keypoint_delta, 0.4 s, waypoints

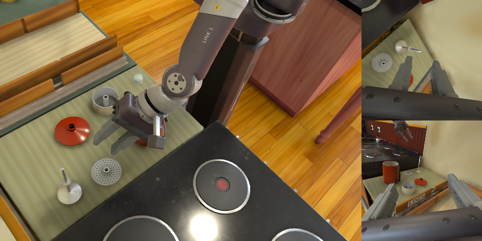R -163 648 1034, -3 7 -100, -94 -33 0, 94. L -64 636 368, -62 75 -23, -78 -62 10, 36. Base. Camera 930, 12 81 57, 99 -15 0

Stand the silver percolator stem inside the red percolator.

R500500500500500500500500500 L428504492523516470532491446
